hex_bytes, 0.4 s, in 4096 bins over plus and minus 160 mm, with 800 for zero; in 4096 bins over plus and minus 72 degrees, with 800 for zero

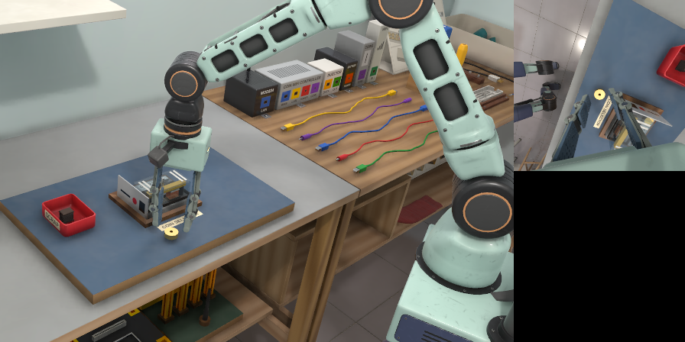R -50 683 962, 0 100 1, -99 0 11, 43. Camera 757, 8 50 86, 99 -15 0

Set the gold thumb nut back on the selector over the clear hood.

7FD8017F67FD7F62E1AF9
